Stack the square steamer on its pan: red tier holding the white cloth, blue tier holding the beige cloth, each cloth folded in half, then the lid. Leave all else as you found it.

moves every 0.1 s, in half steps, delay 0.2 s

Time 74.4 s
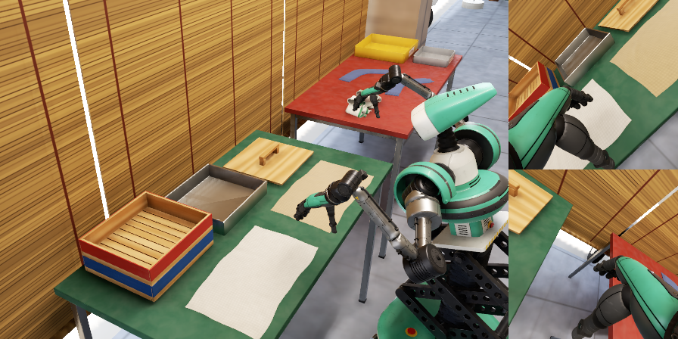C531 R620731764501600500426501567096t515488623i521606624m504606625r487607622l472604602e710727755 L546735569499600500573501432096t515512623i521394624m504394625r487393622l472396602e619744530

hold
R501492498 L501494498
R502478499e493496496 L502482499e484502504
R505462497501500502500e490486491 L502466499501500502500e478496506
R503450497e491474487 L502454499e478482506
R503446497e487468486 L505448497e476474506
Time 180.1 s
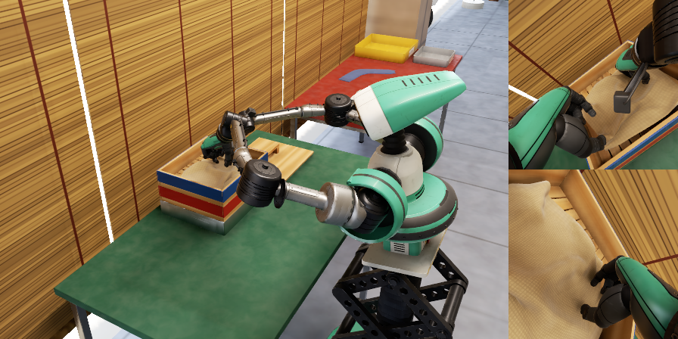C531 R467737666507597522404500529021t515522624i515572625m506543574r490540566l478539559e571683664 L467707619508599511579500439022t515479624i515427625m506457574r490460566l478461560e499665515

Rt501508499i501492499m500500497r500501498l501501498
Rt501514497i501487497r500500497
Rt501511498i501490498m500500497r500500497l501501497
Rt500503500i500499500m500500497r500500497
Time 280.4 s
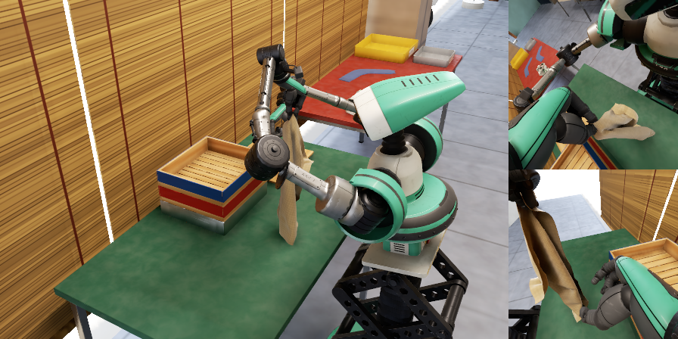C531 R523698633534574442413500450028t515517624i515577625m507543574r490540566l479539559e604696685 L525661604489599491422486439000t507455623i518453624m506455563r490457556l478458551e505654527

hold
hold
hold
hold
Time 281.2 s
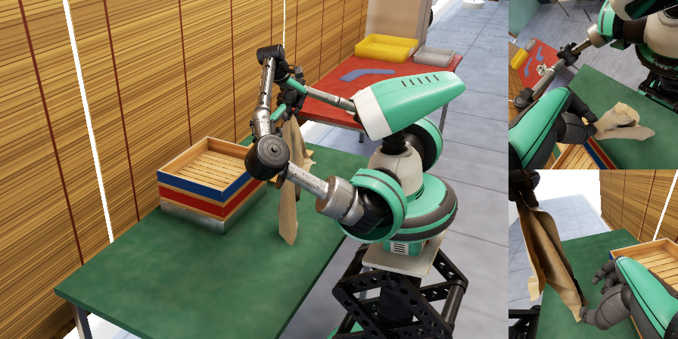C531 R523698633534574442413500450028t515517624i515577625m507543574r490540566l479539559e604696685 L525661604489599491422486439000t507455623i518453624m506455563r490457556l478458551e505654527

hold
R506500500499506498500
R511500499498512493500
R519498499497518489500
R523498498496522484500
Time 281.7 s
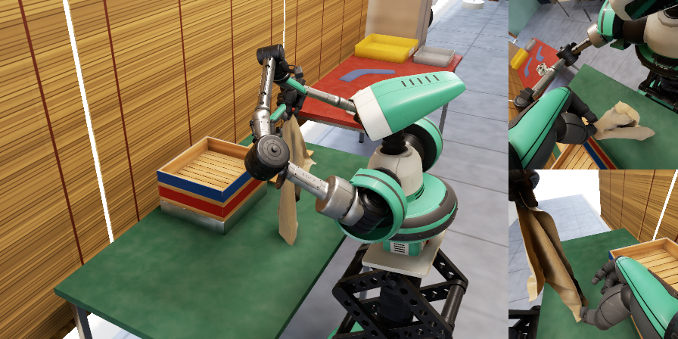C531 R524699632533573441412501452028t515517624i515577625m507543574r490540566l479539559e606696685 L525661604489599491422486439000t507455623i518453624m506455563r490457556l478458551e505654527

R527500499494526484500e547488511
R527500499494528484500 Le503494497
R527498499494528484500
R528500497493528481500
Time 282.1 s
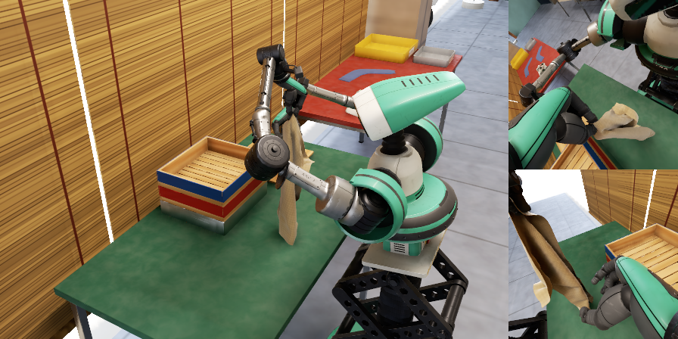C531 R529698632530568433406510468027t515517624i515577625m507543574r490540566l479539559e616694687 L525661604489599491422486439000t507455623i518453624m506455563r490457556l478458551e505654527

R526502495492528483500
R525502492492526485500
R524502488491526487500
R524504482489524489500
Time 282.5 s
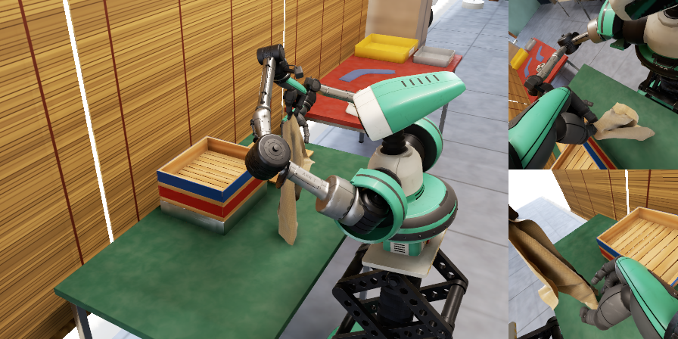C531 R535698630522560423403523490027t515517624i515577625m507543574r490540566l479539559e626693688 L526661604489599491422486439000t507455623i518453624m506455563r490457556l478458551e505653527

R520504479486524492500
R519504476486524492500
R519504476488524492500
R519506476488524492500
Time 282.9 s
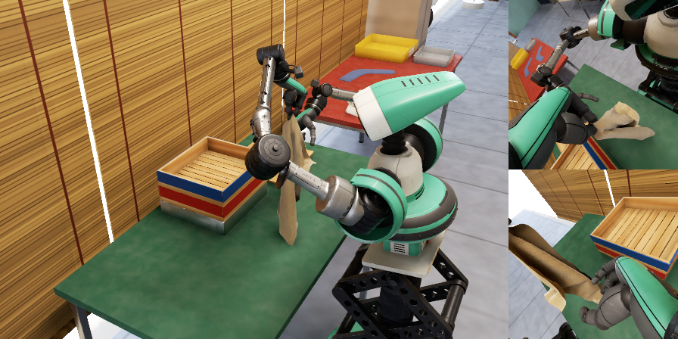C531 R538699626512552415404529504027t515517624i515577625m507543574r490540566l479539559e637692687 L526661604489599491422486439000t507455623i518453624m506455563r490457556l478458551e505653527

R520506474488524492500
R519506476488522492500
R516504481489518495500
R512502487493514496500
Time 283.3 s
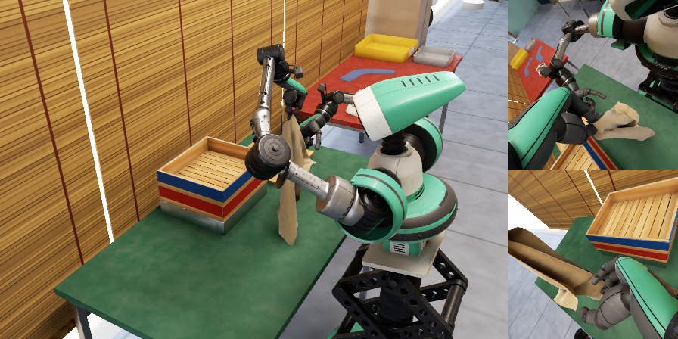C531 R542700621499543410408535518027t515517624i515577625m507543574r490540566l479539559e646690685 L526661604489599491422486439000t507455623i518453624m506455563r490457556l478458551e505653527

hold
R501500498498502499500
hold
hold
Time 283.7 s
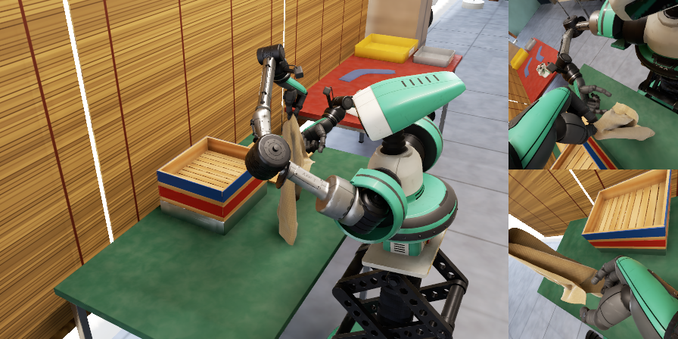C531 R544700619492539408411538524027t515517624i515577625m507543574r490540566l479539559e649689684 L526661604489599491422486439000t507455623i518453624m506455563r490457556l478458551e505653527

hold
R497504489501500496500
R491508479501500490500
R487510473499502487500
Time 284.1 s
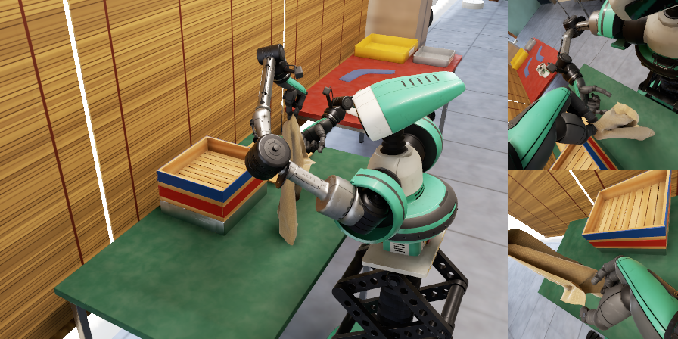C531 R543701618492539408411539524027t515517624i515577625m507543574r490540566l479539559e648690684 L526661604489599491422486439000t507455623i518453624m506455563r490457556l478458551e505653527

R487510473500502485500
R489510474501502488500
R490510476501502490500
R496506486500502494500
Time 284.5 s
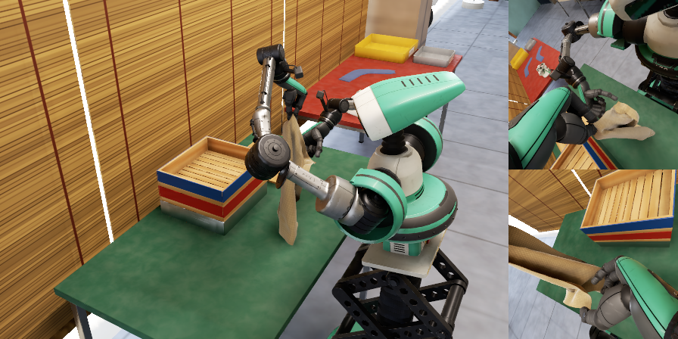C531 R541703612495540408416548525027t515517624i515577625m507543574r490540566l479539559e640692686 L525661604489599491422486439000t507455623i518453624m506455563r490457556l478458551e505653527

R499500496
hold
hold
R500500500t500502500i500498500
Rt500505500i500495500
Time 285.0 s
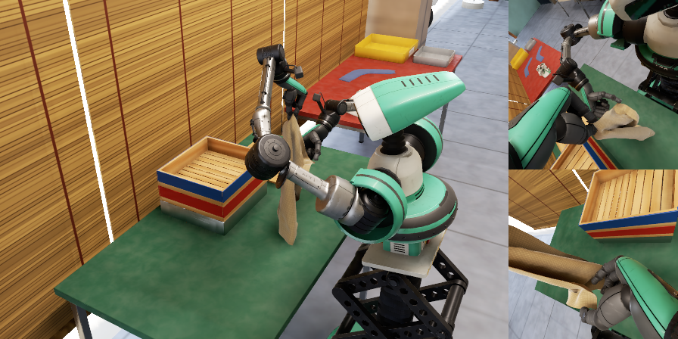C531 R540704610496540408418550526027t515518624i515576625m507543574r490540566l479539559e637692687 L526661604489599491422486439000t507455623i518453624m506455563r490457556l478458551e505653527

hold
Ri500496500
Rt500503500i500496500
Ri500496500
Rt500503500i500496500
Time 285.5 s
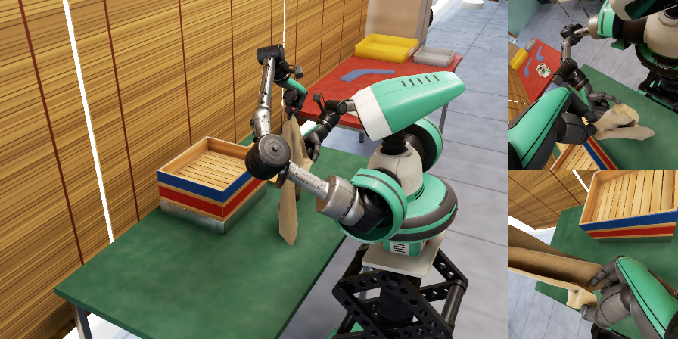C531 R540704610496540408418550526019t515523624i515570625m507543574r490540566l479539559e637692687 L526661604489599491422486439000t507455623i518453624m506455563r490457556l478458551e505653527

Rt500503500i500496500
Rt500503500i500496500
Rt500503500i500496500
Rt500503500i500496500
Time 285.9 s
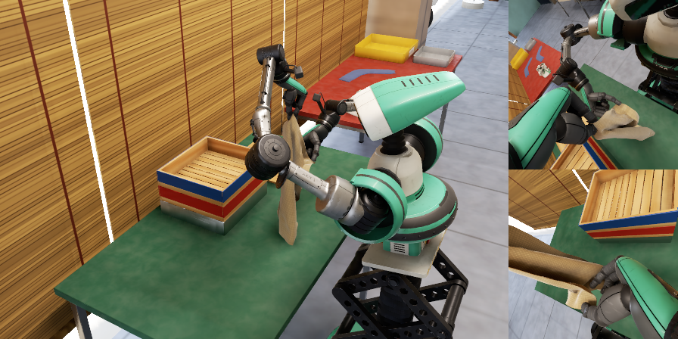C531 R540704610496540408418550526014t515526624i515566625m507543574r490540566l479539559e637692687 L525661604489599491422486439000t507455623i518453624m506455563r490457556l478458551e505653527

Rt499503500i500495500
Rt499503500i500495500
Rt500504500i501495500
Ri500495500
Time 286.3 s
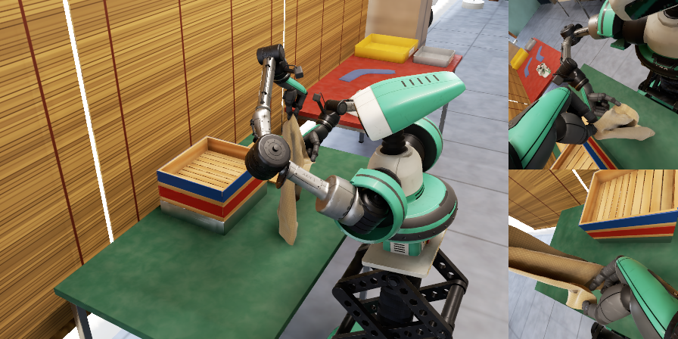C531 R540704610496540408418550526008t515529624i515561625m507543574r490540566l479539559e637692687 L526661604489599491422486439000t507455623i518453624m506455563r490457556l478458551e505653527

Rt500504500i500495500
Rt500504500i501495500
Rt500504500i501495500
Rt500504500i501496499
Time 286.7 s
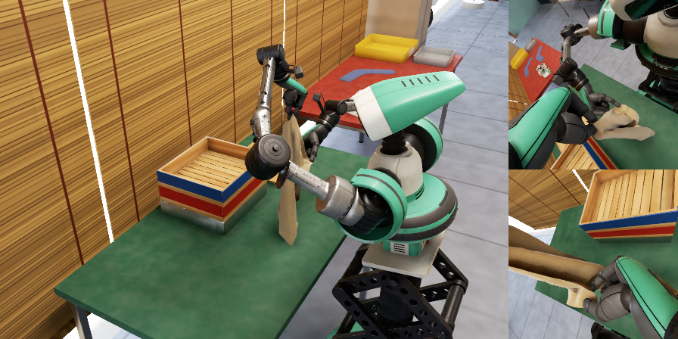C531 R540704610496540408418550526001t515534624i516555626m507543574r490540566l479539559e637692687 L526661604489599491422486439000t507455623i518453624m506455563r490457556l478458551e505653527

Rt500504500i501495499
Rt500504500i501495499
Rt500504500i500496499
Rt500506500i500496499
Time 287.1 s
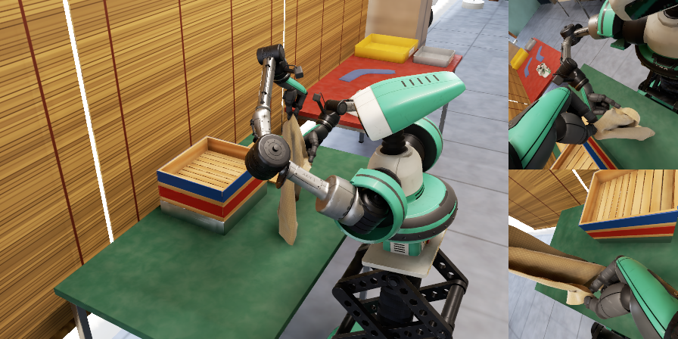C531 R540704610496540408418550526000t515537625i517551626m507543574r490540566l479539559e637692687 L526661604489599491422486439000t507455623i518453624m506455563r490457556l478458551e505653527

Rt500507500i500499500
Rt501506498i501494498
Rt502510496i502489496m500500498r500500497l500500498
Rt502513495i502486495m500500497
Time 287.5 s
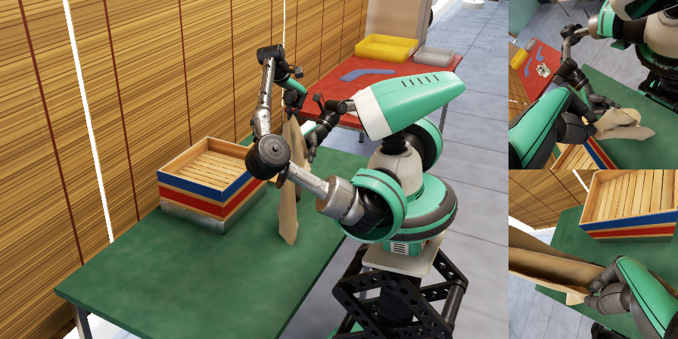C531 R540704610496540408418550526000t514538626i517552626m507543574r490540566l479539559e637692687 L526661604489599491422486439000t507455623i518453624m506455563r490457556l478458551e505653527

Ri502487495m500500497r500500497l501500497
Rm500500497r500500497
Rm500500497r500500497l501500498
Rm500500497r500500497l500500498
Rm500500497r500500497l500500498
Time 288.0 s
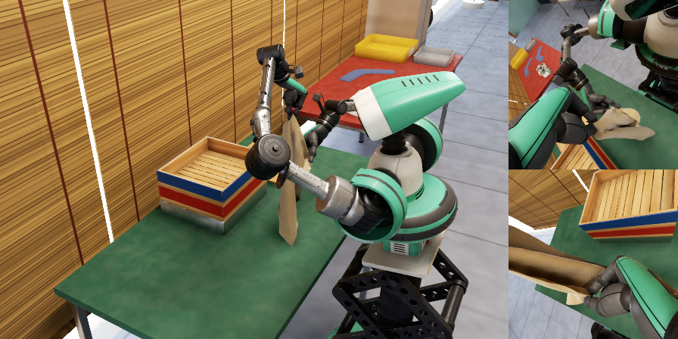C531 R540704610496540408418550526000t515536625i517549625m507543569r490540561l479539555e637692687 L526661604489599491422486439000t507455623i518453624m506455563r490457556l478458551e505653527

Rm500500497l500500498
Rm500500497r500501497l500501498
R500496500502500501500m500500497l500501498
R499492502504500501500m500501498 L496498499502494499500
R498484506508502502500m500501498r500501499l500501499 L495496496503488497500
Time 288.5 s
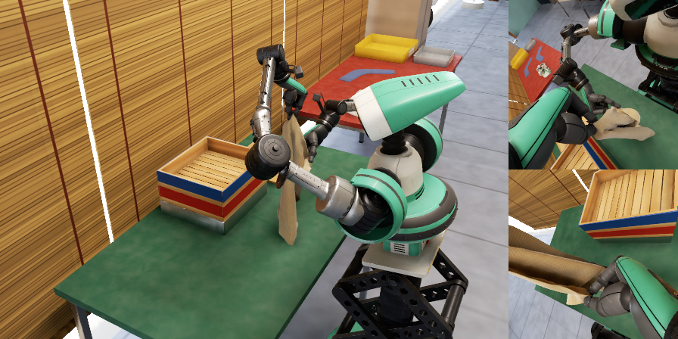C531 R540704610496540408417550526000t515536625i517549625m507544565r490541558l479540552e637692687 L526661604489599491422486439000t507455623i518453624m506455563r490457556l478458551e505653527

R498476508512502501500m500501499l500501499 L493494494504480495500
R497470510514502502500r499501499 L491492495506476493500
R497468512515502504500r499501499 L487492494507472491500
R496466513517502505500 L488492492507470491500
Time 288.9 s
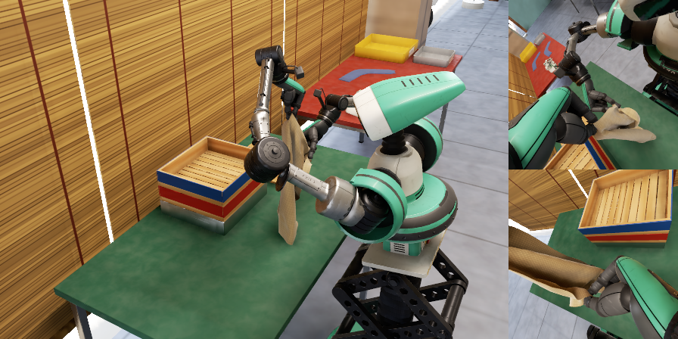C531 R539699612494547412417547531000t515536625i517549625m507545563r490542557l478541551e635690687 L524660604494600493431491429000t507455623i518453624m506455563r490457556l478458551e504654523

R496464513518502503500r500501499 L488490492508470492500
R497464512518504503500e483478502 L488490492508470492500
R497464512517504505500 L487492494507470491500
R499464512517502505500 L488492492507470491500e505496466
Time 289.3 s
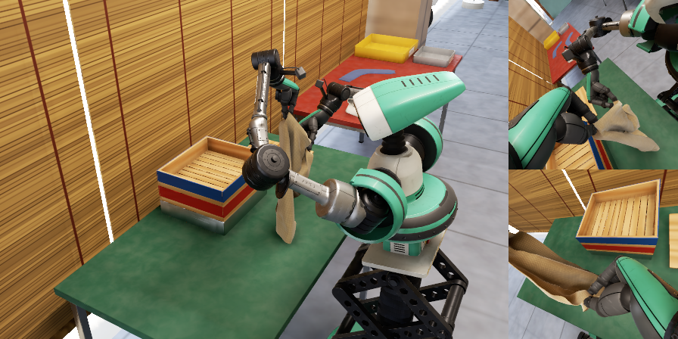C531 R538692616490558419417540538000t515536625i517549625m507545563r490543556l478542551e631687688 L521658602502600498448499415000t507456623i518453624m506455563r490457556l478458551e504655515

R498464514517502505500 L490492493507470491500
R496464513517502505500 L488492492507470491500
R494464513518504503500 L488490492507470491500
R497464512518504503500 L488490492508470492500
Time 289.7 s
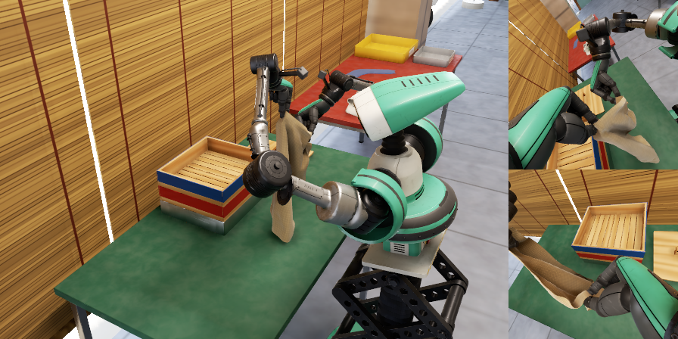C531 R537684619486569429416530545000t515536625i517549625m507545563r490543556l478542551e628683688 L519656601509599504472507404000t507456623i518454624m506455563r490457556l478458551e504656508

R497464512517502505500 L490492493508470494500
R495464511517502507500 L488490492506470493500
R494462513517502507500 L487488494506470493500
R492462512519500507500 L487488496507470496500
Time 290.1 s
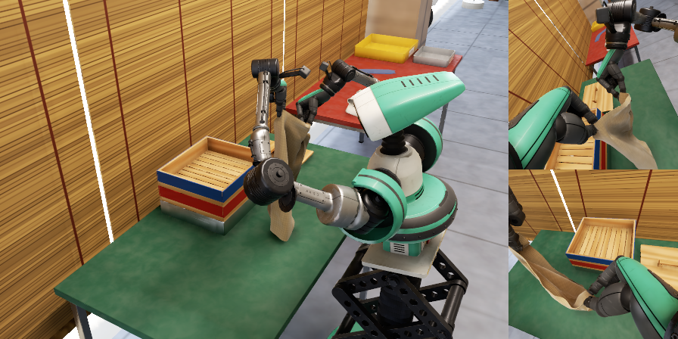C531 R536677622483576437416522550000t515536625i517549625m507545563r490543556l478542551e623679687 L517654600513599511492512401000t507456623i518454624m506455563r490457556l478458551e506656502

R490462512516500509500 L487488496509470496500e513496468
R489460511516500509500 L487486496509470496500
R489460511516498509500 L487484496509470498500
R489460511516498511500e491476493 L487484496509470498500
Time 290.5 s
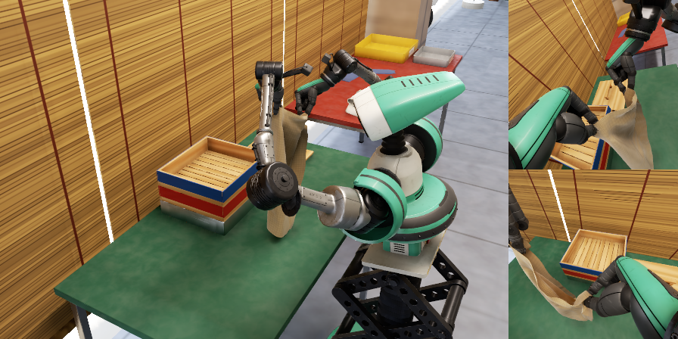C531 R534669625478582448415511552000t514536625i517549625m507545563r490543556l478542551e619675686 L513651599513597520515518403000t507456623i518454624m506455563r490457556l478458551e508656496

R489460511516498511500 L487484496509468498500
R489460511516498511500 L487484496509468498500
R489460511516498511500 L487484496509470498500
R489458511517498513500 L486486498509470498500
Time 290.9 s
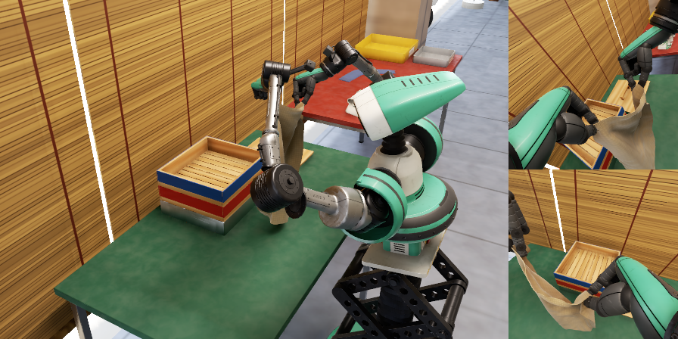C531 R531661628473586457414498551000t514536625i517549625m507545563r490543556l478542551e616670685 L510648599509595529537524410000t507456623i518454624m506455563r490457556l478458551e510654492

R489460511516498511500 L486486498509470498500
R489460511516498511500 L488484497509470498500
R489460511516500511500 L488484497509468498500e516482494
R489460511516500511500 L486482498509468498500
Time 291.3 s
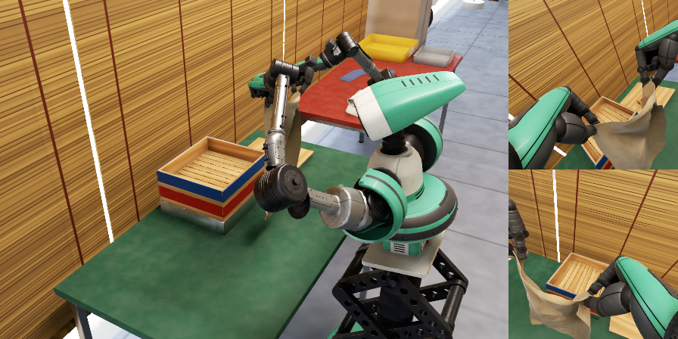C531 R528651632466589469414484548000t514536625i517549625m507545563r490543556l478542551e613666683 L507644599502593538559529425000t507456623i518454624m506455563r490457556l478458551e512653490

R486458513516498511500 L486482498509470498500
R484452514515498513500 L483476502508472500500
R479444517515500513500 L476462506508474502500e500484523
R474436520514500510500 L471448508508480502500e498484531
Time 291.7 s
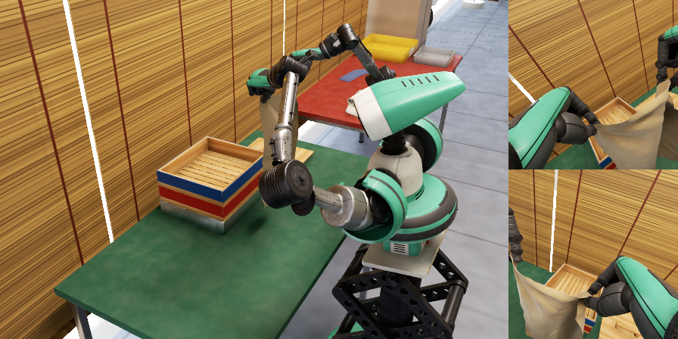C531 R525643635460589478415473545000t514536625i517548625m507545563r490543556l478542551e610663682 L503641599495590543573532440000t507456623i518454624m506455563r490457556l478458551e515649490

R471434521510502509500 L468444512505488504500
R471438521506502508500e483466479 L467440514505492505500
R472440519506502508500 L469440514507496506500
R477446516505504505500 L473446513505498505500
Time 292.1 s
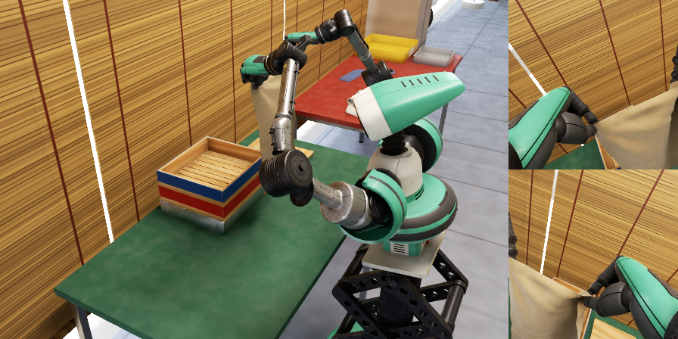C531 R518629639454588485417464543000t514536625i517548625m507545563r490543556l478542551e606656677 L496629601489588546578536449000t507456623i518454624m506455563r490457556l478458551e515645497

R482458514503502505500 L479458509503498505500
R487472509503502505500 L486472506
R495488505 L493488504
hold
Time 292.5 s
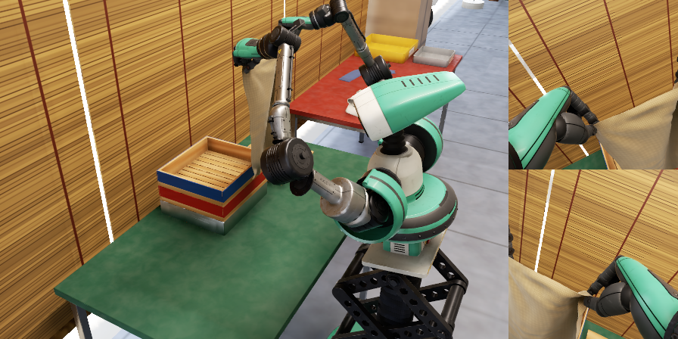C531 R514620643451587488419460543000t514536625i517548625m507545563r490543556l478542551e602652674 L491619603486587548578539451000t507456623i518454624m506455563r490457556l478458551e516641502

L501498498502500501500
hold
hold
hold
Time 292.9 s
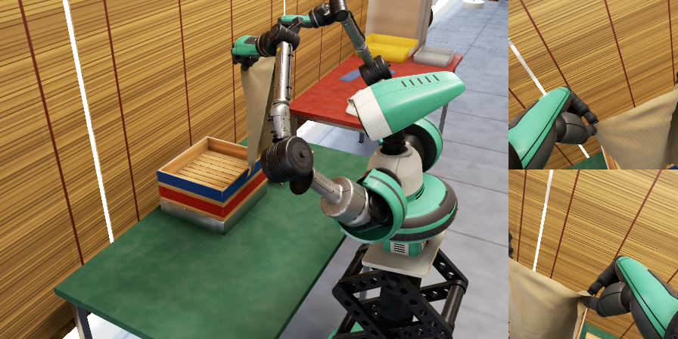C531 R514619643451586489420460544000t514536625i517548625m507545563r490543556l478542551e602652674 L491619604486586548578540452000t507456623i518454624m506455563r490457556l478458551e516642502

hold
hold
hold
hold
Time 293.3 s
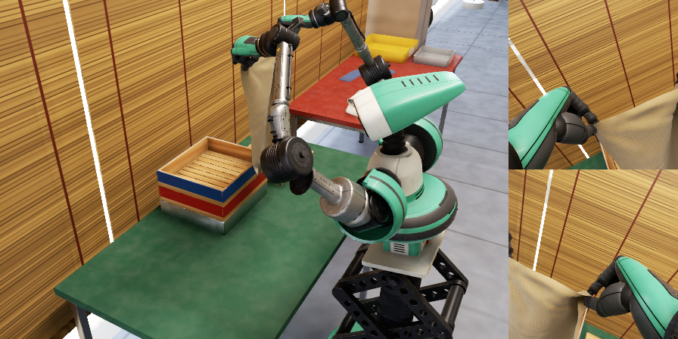C531 R514619643451586489420460544000t514536625i517548625m507545563r490543556l478542551e602652674 L491619604486586548578540452000t507456623i518454624m506455563r490457556l478458551e516642502

hold
hold
hold
hold
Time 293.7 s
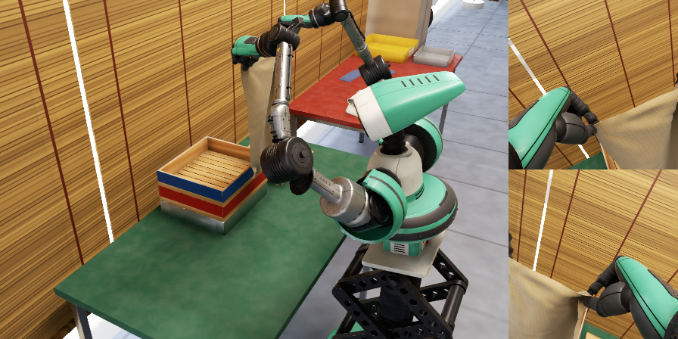C531 R514619643451586489420460544000t514536625i517548625m507545563r490543556l478542551e602652674 L491619604486586548578540452000t507456623i518454624m506455563r490457556l478458551e516642502

hold
hold
hold
hold
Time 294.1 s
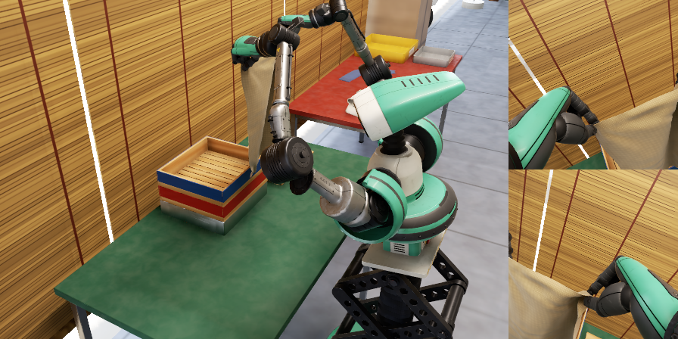C531 R514619643451586489420460544000t514536625i517548625m507545563r490543556l478542551e602652674 L491619604486586548578540452000t507456623i518454624m506455563r490457556l478458551e516642502

hold
hold
hold
hold
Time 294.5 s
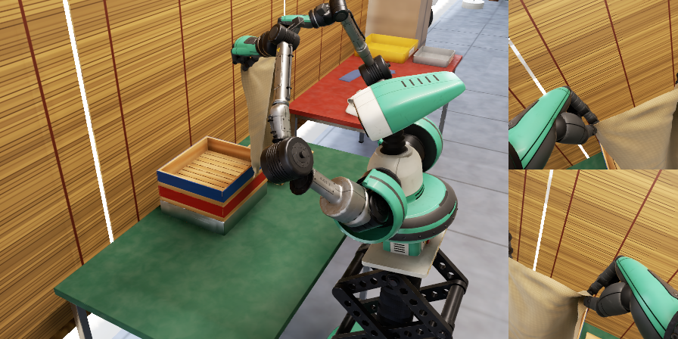C531 R514619643451586489420460544000t514536625i517548625m507545563r490543556l478542551e602652674 L491619604486586548578540452000t507456623i518454624m506455563r490457556l478458551e516642502

hold
hold
hold
hold
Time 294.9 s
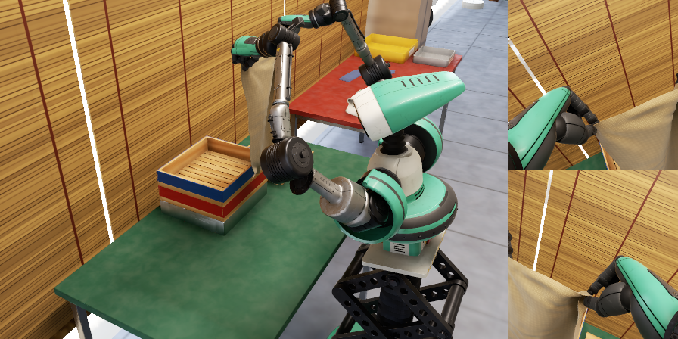C531 R514619643451586489420460544000t514536625i517548625m507545563r490543556l478542551e602652674 L491619604486586548578540452000t507456623i518454624m506455563r490457556l478458551e516642502

hold
hold
hold
hold
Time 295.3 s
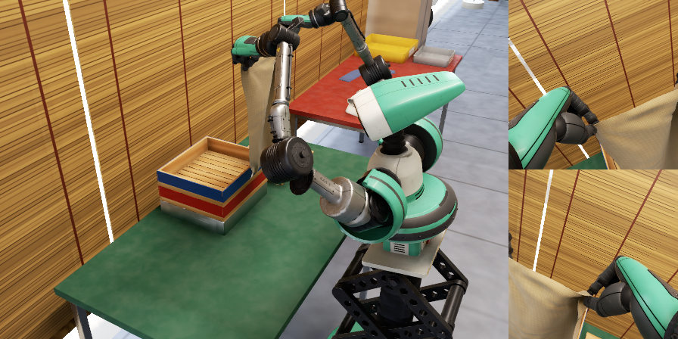C531 R514619643451586489420460544000t514536625i517548625m507545563r490543556l478542551e602652674 L491619604486586548578540452000t507456623i518454624m506455563r490457556l478458551e516642502

hold
hold
hold
hold
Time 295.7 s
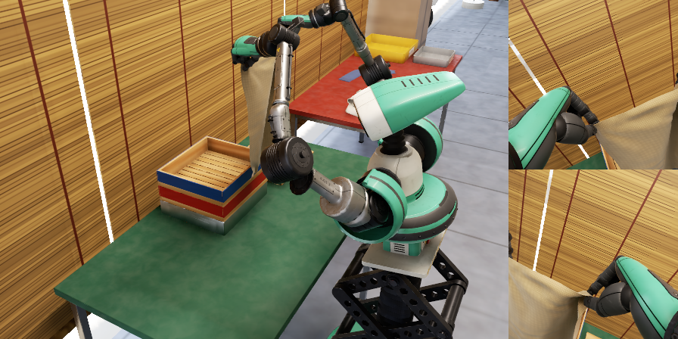C531 R514619643451586489420460544000t514536625i517548625m507545563r490543556l478542551e602652674 L491619604486586548578540452000t507456623i518454624m506455563r490457556l478458551e516642502

hold
hold
hold
hold
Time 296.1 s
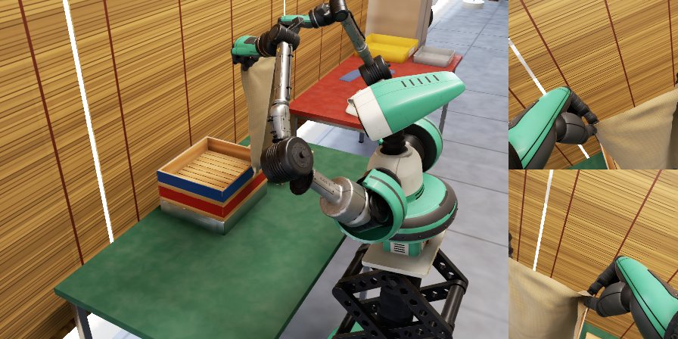C531 R514619643451586489420460544000t514536625i517548625m507545563r490543556l478542551e602652674 L491619604486586548578540452000t507456623i518454624m506455563r490457556l478458551e516642502

hold
hold
hold
hold
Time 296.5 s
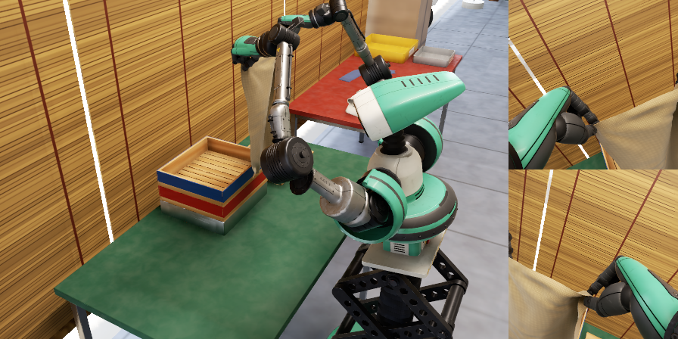C531 R514619643451586489420460544000t514536625i517548625m507545563r490543556l478542551e602652674 L491619604486586548578540452000t507456623i518454624m506455563r490457556l478458551e516642502

hold
hold
hold
hold
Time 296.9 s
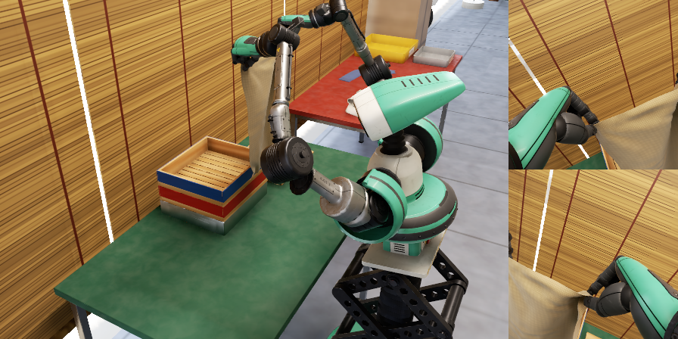C531 R514619643451586489420460544000t514536625i517548625m507545563r490543556l478542551e602652674 L491619604486586548578540452000t507456623i518454624m506455563r490457556l478458551e516642502

hold
hold
hold
hold
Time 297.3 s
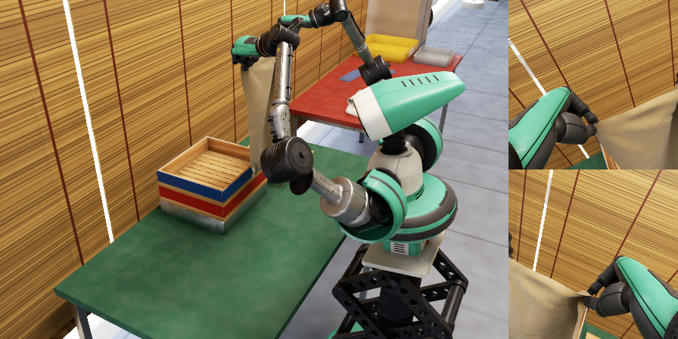C531 R514619643451586489420460544000t514536625i517548625m507545563r490543556l478542551e602652674 L491619604486586548578540452000t507456623i518454624m506455563r490457556l478458551e516642502

hold
hold
hold
hold
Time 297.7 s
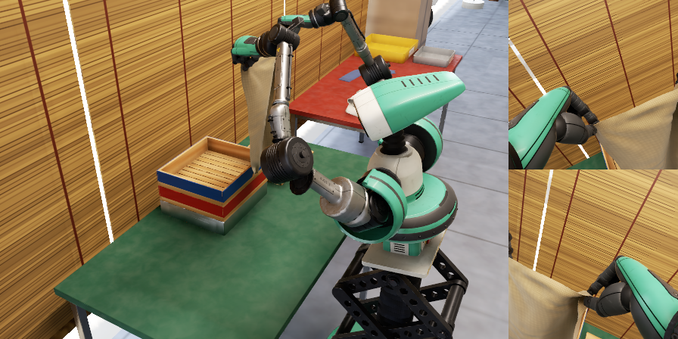C531 R514619643451586489420460544000t514536625i517548625m507545563r490543556l478542551e602652674 L491619604486586548578540452000t507456623i518454624m506455563r490457556l478458551e516642502

hold
hold
hold
R496498501502498499500 L498500501498502501500
R493498504507496498500 L493498504496502505500
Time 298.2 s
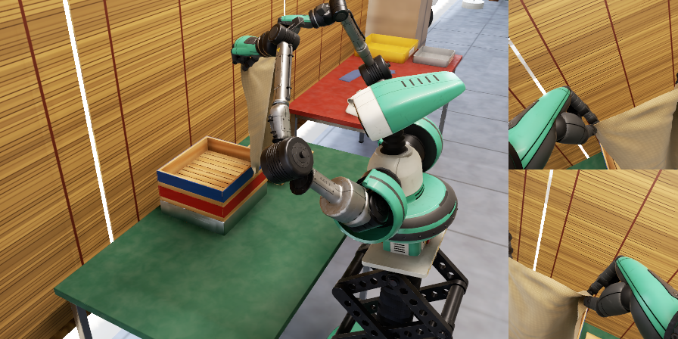C531 R514619643451586489420460544000t514536625i517548625m507545563r490543556l478542551e602652674 L491619604486586548578540452000t507456623i518454624m506455563r490457556l478458551e516642502

R488498507509494498500 L488498507494504507500
R485498510511494499500 L487498509494506507500
R482500512513492499500 L485496510493506509500
R483500510513492497500 L481496509493506509500
